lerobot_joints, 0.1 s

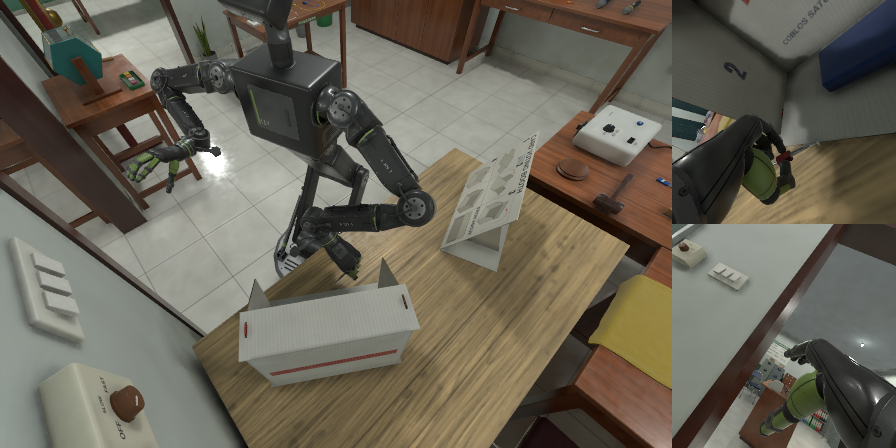R joints 20 77 -61 144 -55 -66 107, 425 -236 295, 88 7 -47, 47 2 88, 96, tips 15 -12 123, 21 104 125, 4 106 125, -13 107 122, -28 105 102. L joints 46 61 -89 126 32 -114 135, 282 352 49, -20 16 -97, -34 -94 -8, 4, tips 17 -32 106, 19 -58 108, 6 -44 67, -10 -42 59, -22 -40 54. Torso joints 448. Base. Camera 680 586 939, -49 -33 -80, -51 86 -5
{"right_j1.pos": 20.3, "right_j2.pos": 76.7, "right_j3.pos": -60.7, "right_j4.pos": 143.9, "right_j5.pos": -55.4, "right_j6.pos": -65.8, "right_j7.pos": 107.4, "right_grip.pos": 100, "right_thumb_x.pos": 15.0, "right_thumb_y.pos": -12.2, "right_thumb_z.pos": 123.0, "right_index_x.pos": 20.6, "right_index_y.pos": 103.9, "right_index_z.pos": 124.8, "right_middle_x.pos": 4.0, "right_middle_y.pos": 106.3, "right_middle_z.pos": 125.1, "right_ring_x.pos": -12.6, "right_ring_y.pos": 106.8, "right_ring_z.pos": 121.6, "right_little_x.pos": -28.1, "right_little_y.pos": 104.9, "right_little_z.pos": 101.7, "left_j1.pos": 46.2, "left_j2.pos": 60.8, "left_j3.pos": -88.9, "left_j4.pos": 126.1, "left_j5.pos": 32.4, "left_j6.pos": -113.9, "left_j7.pos": 135.4, "left_grip.pos": 4, "left_thumb_x.pos": 16.7, "left_thumb_y.pos": -31.7, "left_thumb_z.pos": 106.4, "left_index_x.pos": 18.6, "left_index_y.pos": -57.8, "left_index_z.pos": 108.2, "left_middle_x.pos": 6.3, "left_middle_y.pos": -43.7, "left_middle_z.pos": 66.8, "left_ring_x.pos": -9.9, "left_ring_y.pos": -41.6, "left_ring_z.pos": 59.1, "left_little_x.pos": -21.6, "left_little_y.pos": -40.5, "left_little_z.pos": 53.7, "t1.pos": 447.5, "forward.pos": 0.0, "left.pos": 0.0, "turn_left.pos": 0.0}

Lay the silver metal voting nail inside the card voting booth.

{"right_j1.pos": 20.3, "right_j2.pos": 76.7, "right_j3.pos": -60.7, "right_j4.pos": 143.9, "right_j5.pos": -55.4, "right_j6.pos": -65.8, "right_j7.pos": 107.4, "right_grip.pos": 100, "right_thumb_x.pos": 14.9, "right_thumb_y.pos": -12.4, "right_thumb_z.pos": 123.5, "right_index_x.pos": 20.6, "right_index_y.pos": 105.4, "right_index_z.pos": 124.2, "right_middle_x.pos": 3.9, "right_middle_y.pos": 106.0, "right_middle_z.pos": 125.2, "right_ring_x.pos": -12.1, "right_ring_y.pos": 106.3, "right_ring_z.pos": 121.7, "right_little_x.pos": -28.1, "right_little_y.pos": 105.0, "right_little_z.pos": 101.7, "left_j1.pos": 47.6, "left_j2.pos": 61.3, "left_j3.pos": -87.7, "left_j4.pos": 122.0, "left_j5.pos": 29.0, "left_j6.pos": -107.6, "left_j7.pos": 131.1, "left_grip.pos": 0, "left_thumb_x.pos": 16.7, "left_thumb_y.pos": -34.2, "left_thumb_z.pos": 104.9, "left_index_x.pos": 19.2, "left_index_y.pos": -53.6, "left_index_z.pos": 105.9, "left_middle_x.pos": 6.3, "left_middle_y.pos": -43.7, "left_middle_z.pos": 66.9, "left_ring_x.pos": -10.0, "left_ring_y.pos": -41.8, "left_ring_z.pos": 58.5, "left_little_x.pos": -20.8, "left_little_y.pos": -40.4, "left_little_z.pos": 53.2, "t1.pos": 447.5, "forward.pos": 0.0, "left.pos": 0.0, "turn_left.pos": 0.0}
